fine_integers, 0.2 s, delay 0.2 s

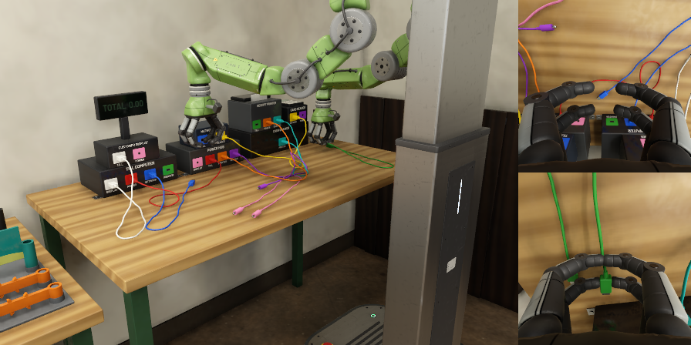R 488 -218 27, 0 0 -100, 12 99 0, 0, tips 19 -6 130, 18 4 130, -18 15 131, -18 -13 131. L 424 385 145, 0 0 -100, -1 100 0, 27, tips 18 21 131, 18 -21 131, -18 -21 131, -18 21 131. Base. Camera -666 1097 477, 72 -62 -31, -65 -76 -2
48767,-21818,2669,-1935,-31346,29,0,1919,-572,13008,1842,395,12973,-1842,1483,13117,-1842,-1284,13067,42443,38495,14512,142,-31400,-32,2650,1804,2131,13075,1842,-2119,13062,-1842,-2117,13062,-1842,2118,13097,0,0,0

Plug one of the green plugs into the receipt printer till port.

48712,-21865,2962,-1945,-31331,23,0,1904,2138,10432,1842,-3174,8952,-1842,-2523,9094,-1842,2548,9209,42473,38502,14496,141,-31391,-26,2660,1807,2182,13049,1842,-2122,13050,-1842,-2190,13086,-1842,2175,13093,-2,-1,-5
